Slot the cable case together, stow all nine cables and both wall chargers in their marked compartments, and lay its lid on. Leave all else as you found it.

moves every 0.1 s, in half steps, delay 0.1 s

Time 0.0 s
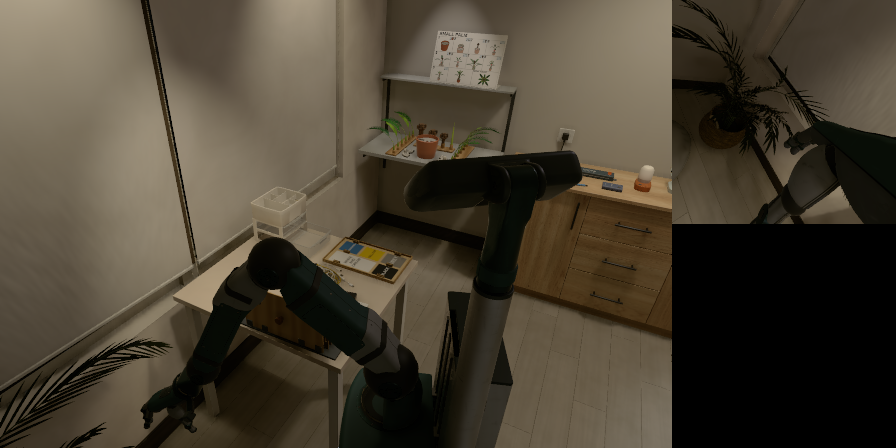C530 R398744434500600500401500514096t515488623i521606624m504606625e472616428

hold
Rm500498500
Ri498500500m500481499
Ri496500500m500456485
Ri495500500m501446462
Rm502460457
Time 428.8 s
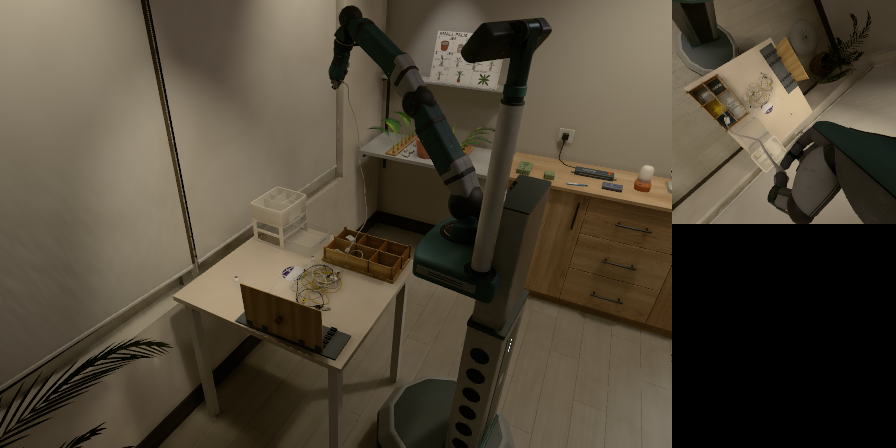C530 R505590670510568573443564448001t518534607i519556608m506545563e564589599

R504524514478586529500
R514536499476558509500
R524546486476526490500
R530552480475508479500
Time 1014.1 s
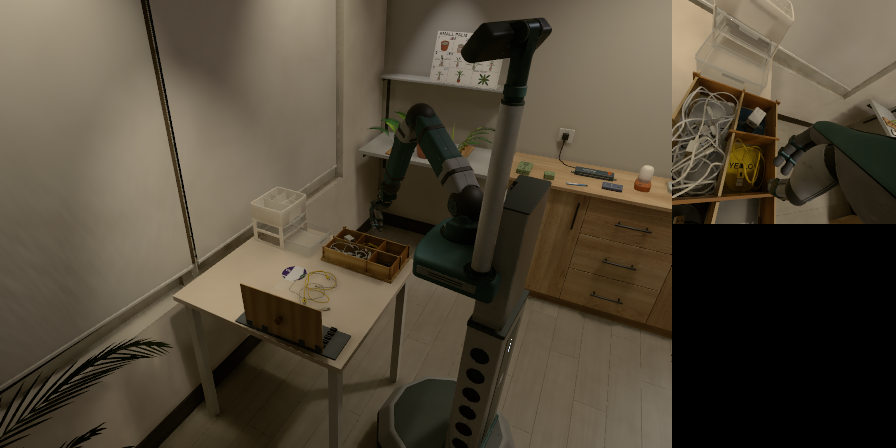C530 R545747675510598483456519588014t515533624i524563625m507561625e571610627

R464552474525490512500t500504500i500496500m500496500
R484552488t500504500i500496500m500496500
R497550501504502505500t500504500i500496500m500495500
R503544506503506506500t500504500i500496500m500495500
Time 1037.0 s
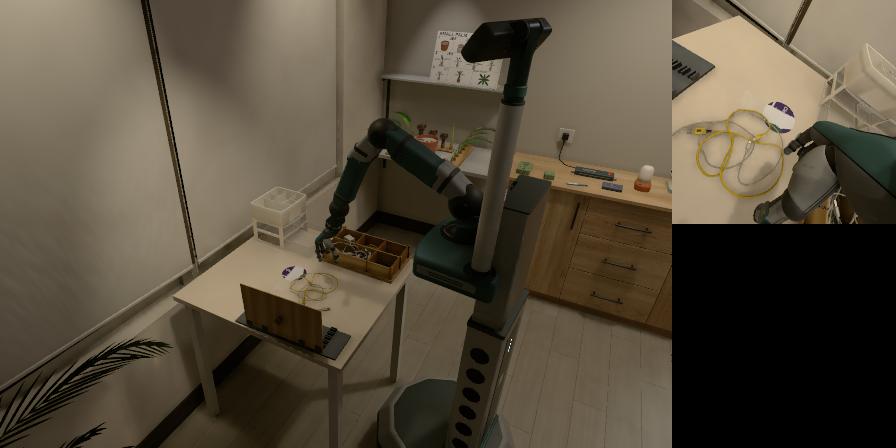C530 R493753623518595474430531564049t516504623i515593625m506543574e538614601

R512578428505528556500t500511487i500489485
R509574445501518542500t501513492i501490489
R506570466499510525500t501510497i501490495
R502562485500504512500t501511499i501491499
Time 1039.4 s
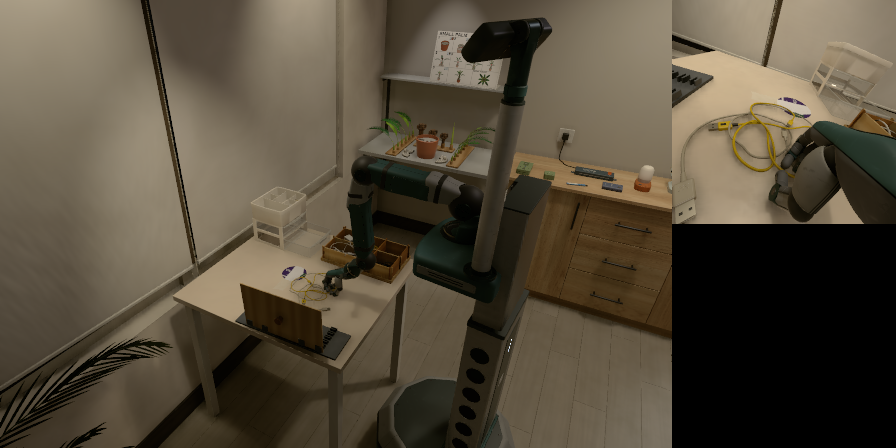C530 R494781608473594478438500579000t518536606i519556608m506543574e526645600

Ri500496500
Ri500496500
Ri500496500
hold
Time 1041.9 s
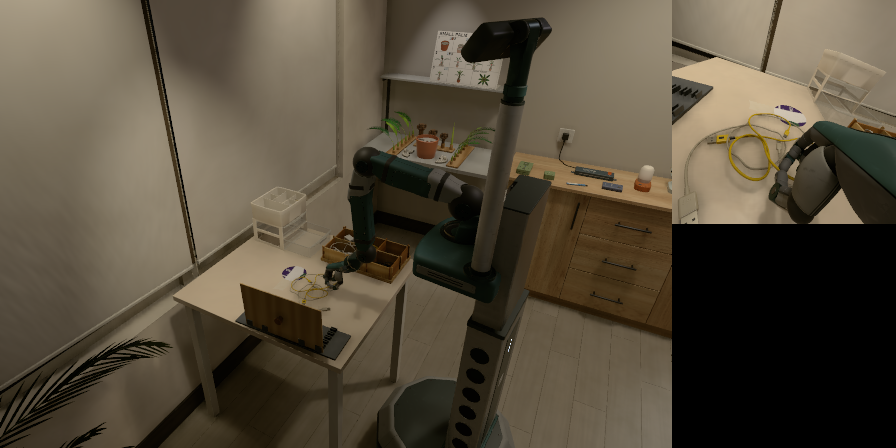C530 R495772608473594478438501579000t518536606i520549607m506545563e527635599

hold
R501494498
hold
hold
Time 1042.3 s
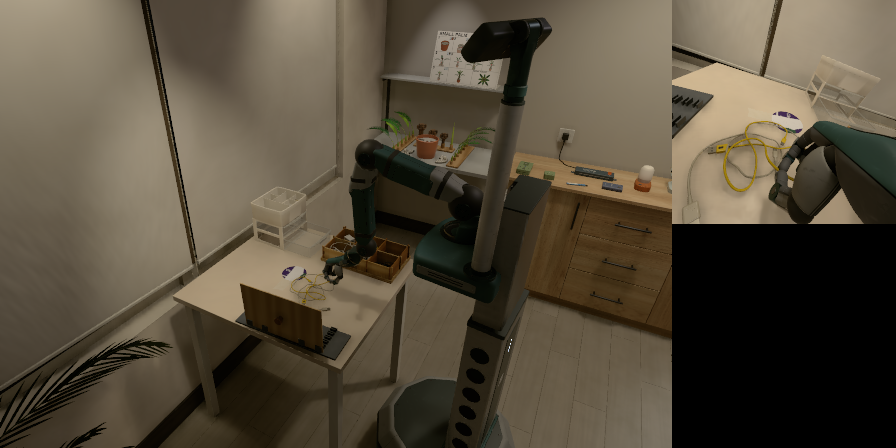C530 R495767608473594478438501579000t518536606i520549607m506545563e529630599

hold
hold
R494476503503490490500
R487452506509478480500
R484440507512470475500t500505498i501495497
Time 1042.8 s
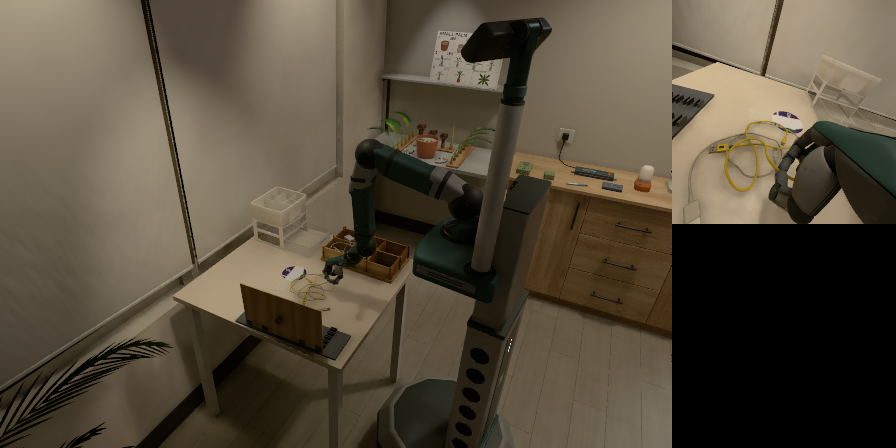C530 R494764608478595479435502576000t518536606i520549607m506545563e531624597

R485440505512468475500t500504498
R483440506512464472500t500505498
R483438506512462472500t499504498
R484434504514456471500t499505498
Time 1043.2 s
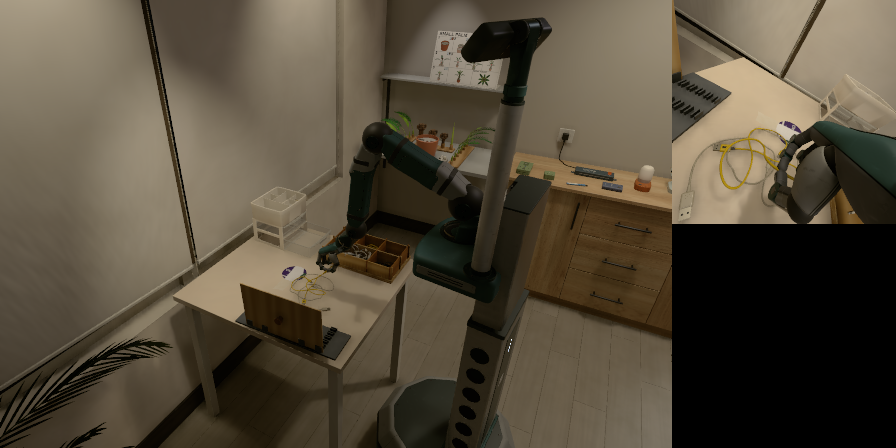C530 R491752610501599485420510559000t519536606i521549607m506545563e536610593

R484432504516448472500t499504498
R482430503517440471500t499505498
R485428503518432469500t499506497i499494496m500500499
R485426503518424469500t499505498i499495497
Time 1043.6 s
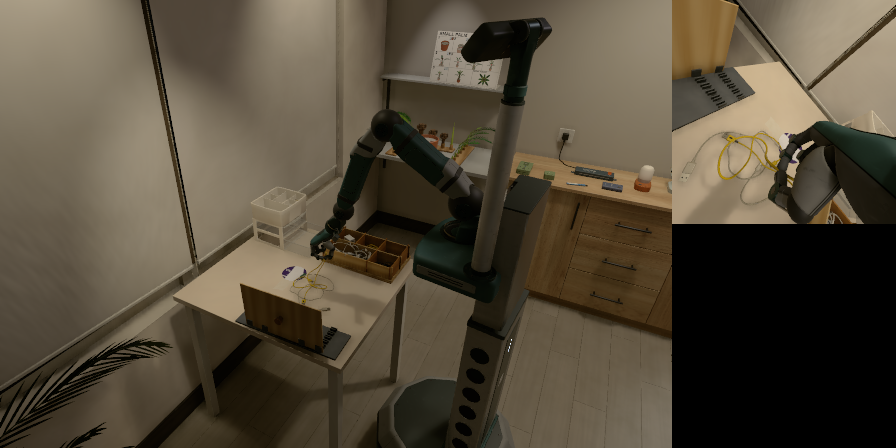C530 R489740611521598499407520532000t519536606i521549607m506545563e541602590

R486426501517422471500t499506497i499494496
R486426501514420471500t500507497
R487426502512420472500t500508496i501492495
R489426503511418474500t500509496i500492494
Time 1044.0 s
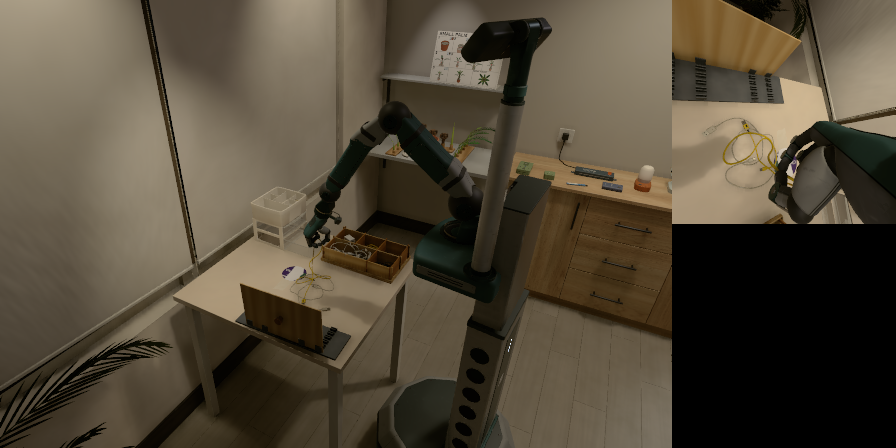C530 R487722612534589531412541477000t519536606i521549608m506545563e546594584

R491426504508418475500i501491494
R491426504505418475500
R491426504504420477500
R492426507501420478500t501509495
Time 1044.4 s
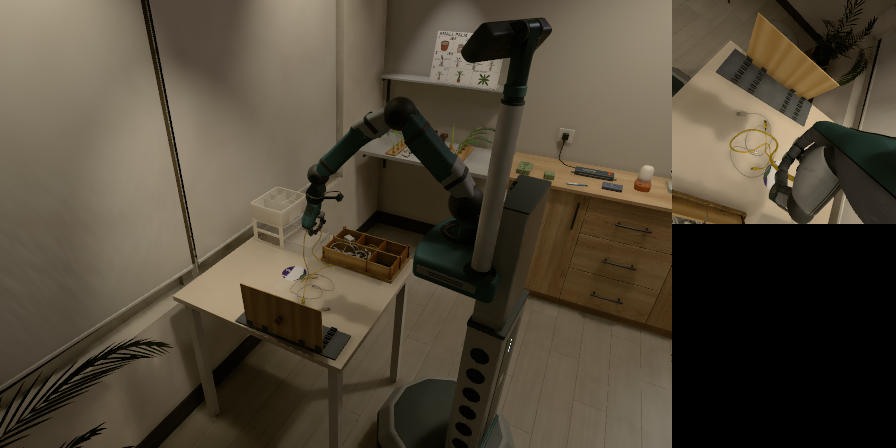C530 R485706614524581553446557438000t518537606i520549608m506545563e549591581

R493430508499426481500
R496456507498452487500
R498484503
R499500502499498497500t500508496i502492495
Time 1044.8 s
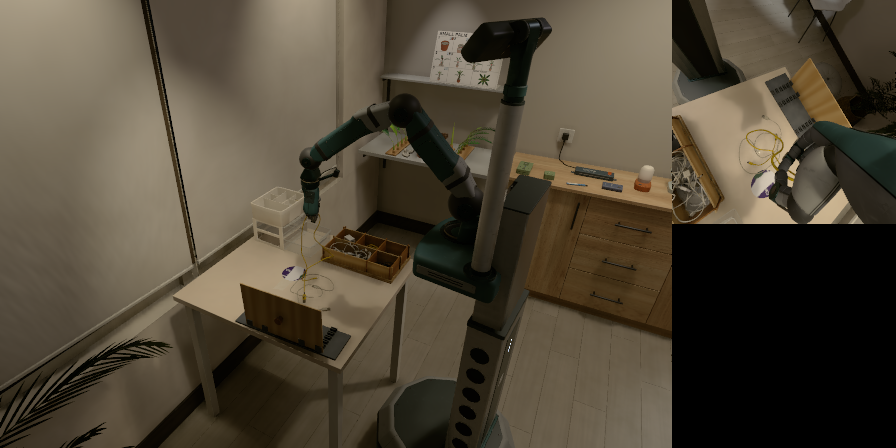C530 R483695615508579560482561423000t518537606i520549608m506545562e551589580

Rt500505498i501495497
hold
Rm500500501
Rt500505498
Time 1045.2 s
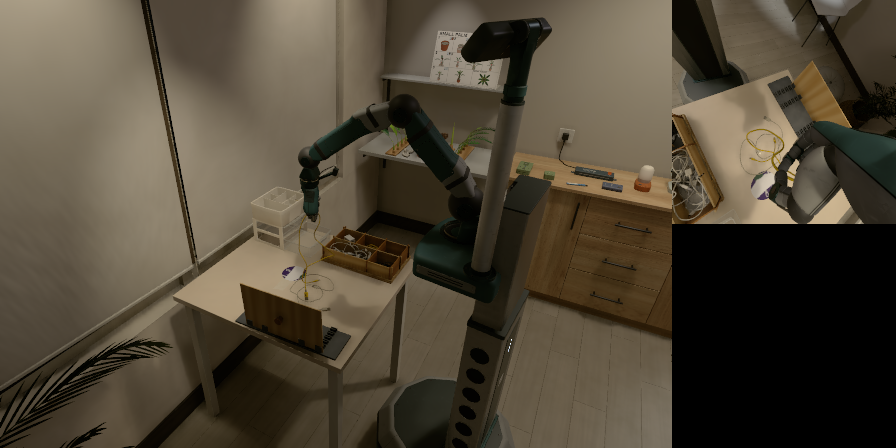C530 R483695615509579560484561422000t518536607i520549608m506545562e551590581

hold
hold
hold
R507466504500482500500
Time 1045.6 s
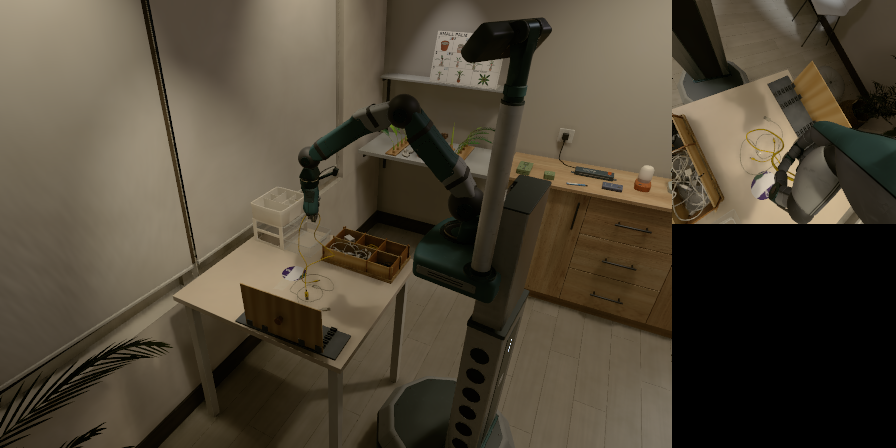C530 R483695615509579560484561422000t518536607i520549608m507545563e550590581

R511434509502464501500
R515416511502456501500
R515418511501456498500
R512420512501456498500t500506497i501494496
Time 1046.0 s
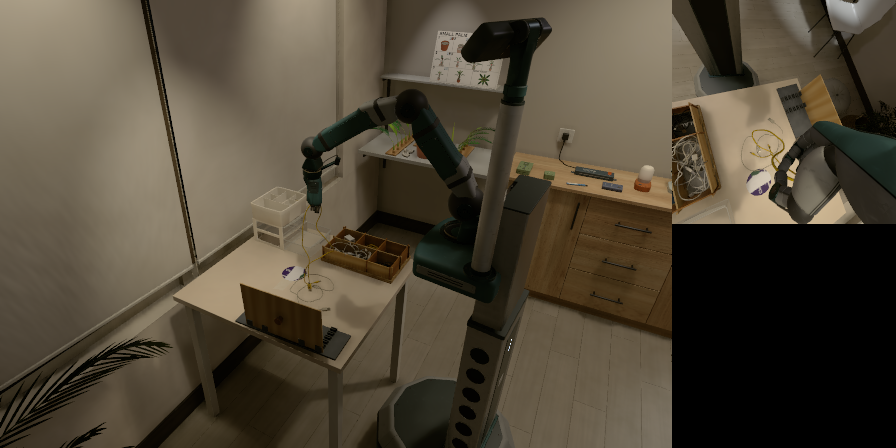C530 R485682617494579561502561421000t518536607i520549608m507545563e559583578

R510420510501458498500i501494495
R512418512501458498500t500508496i501493495
R514418513501458498500t500507497m500500499
R514420513501458498500t500507496
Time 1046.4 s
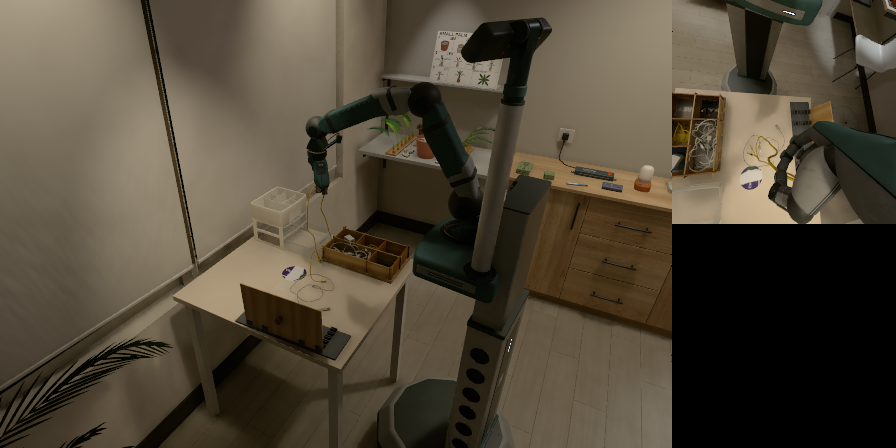C530 R486665619476578557527562426000t519537607i520549608m506545563e567579576

R514418513501458498500t500508496i501492494
R511418513503460499500t500509496i502491494
R511418513502460501500t500510495
R511420513501460498500
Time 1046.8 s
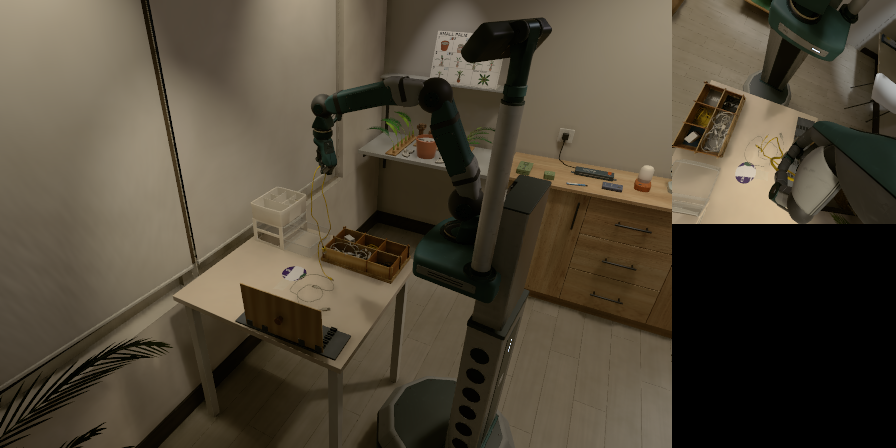C530 R488648621460578548547563438000t518537607i520549608m507545562e573576575

R515426518501464498500i502491493
R536452542500486500500
R559482569500510500500
R574498584500524500500t500507496i501493495
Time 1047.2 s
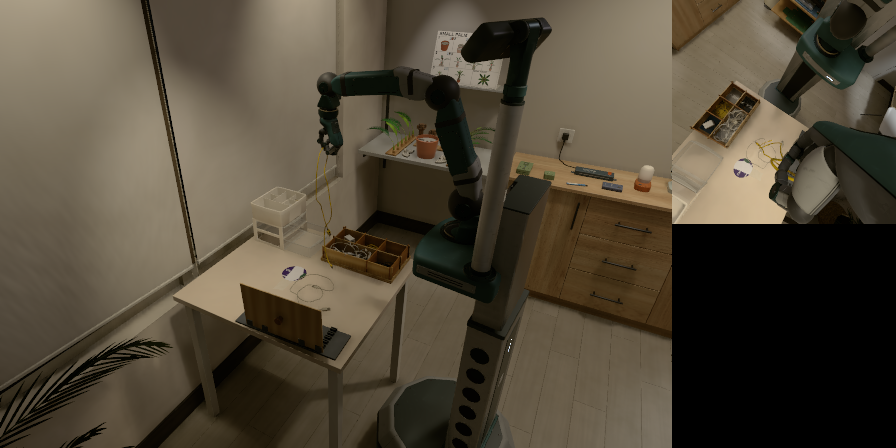C530 R492636625452578541559563449000t518537606i520549608m507545562e576575575

R575500585500526500500
R575502583500528500500t500508496i501491494
R575502583500528500500t500509495i501491493
R575500585500528500500
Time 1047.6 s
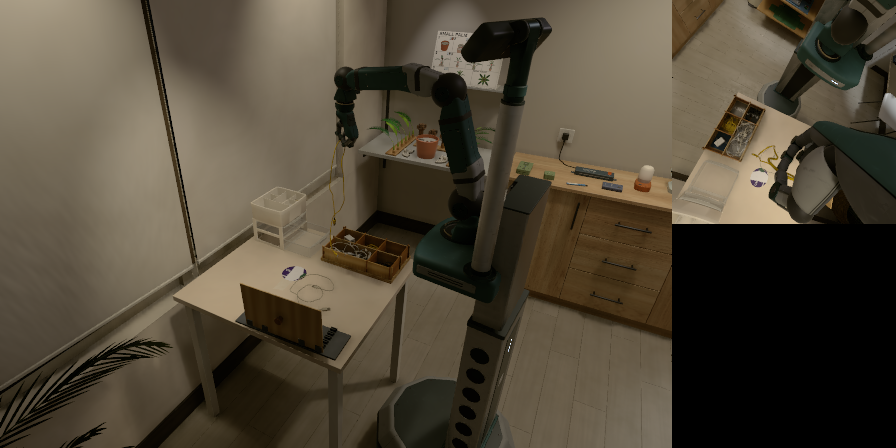C530 R507636642460578548549563440000t519537607i521549608m507545562e581574577

R574500587500528500500
R574502584500528500500
R574502584500526500500
R574500584500526500500
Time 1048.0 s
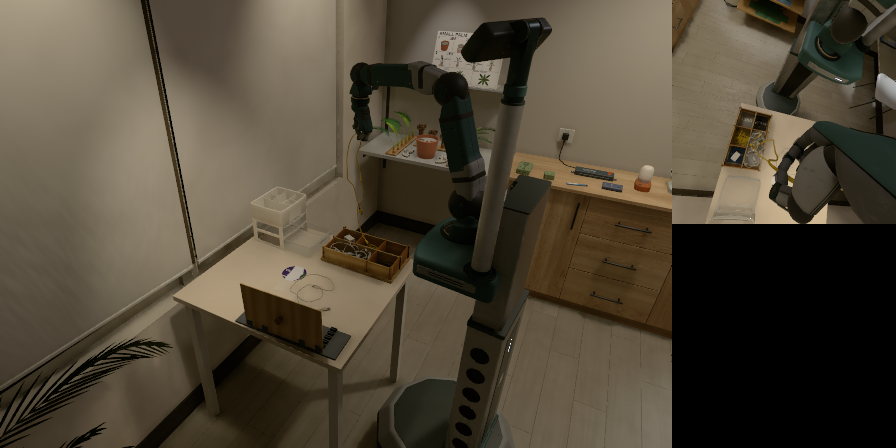C530 R522636660470578555537563431000t518537606i520549608m507545562e583575582

R571500581500524500500
R551500560500518500500
R528500532502510501500
R509500512
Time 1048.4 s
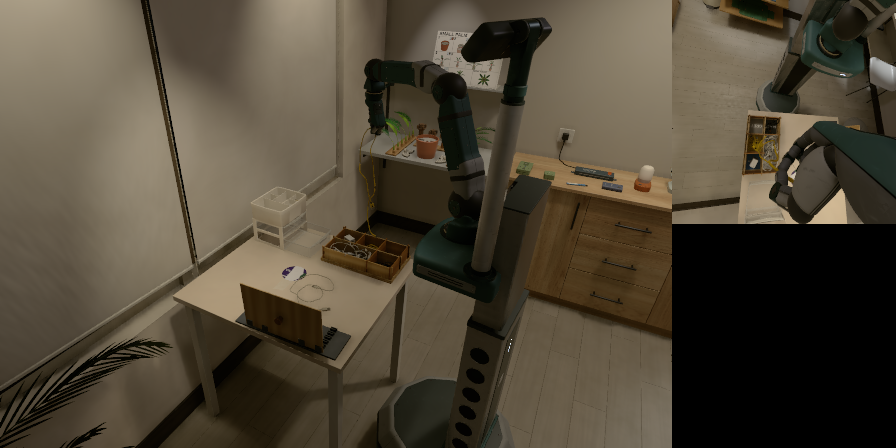C530 R536636676479578558526562426000t518537606i520549608m507545562e584577590

R503500502t500507497i501493495
Rt500504498i501495496
hold
Rm500500501
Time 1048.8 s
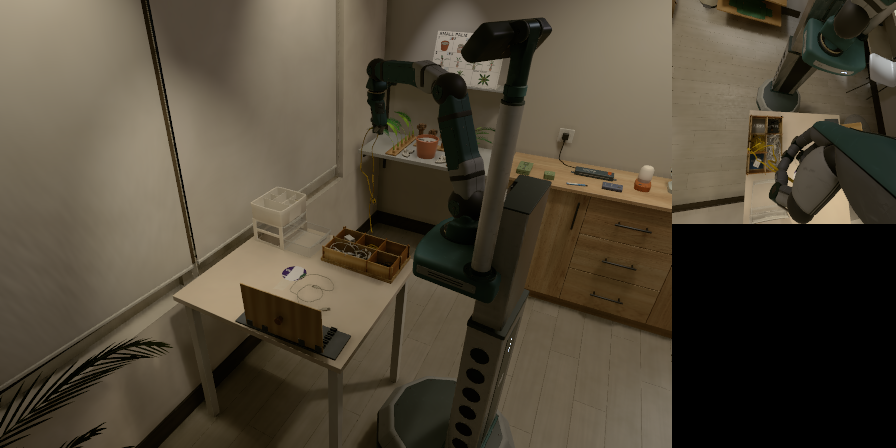C530 R538636677479578560524563426000t518537606i520550608m507545562e584577590

hold
hold
hold
hold
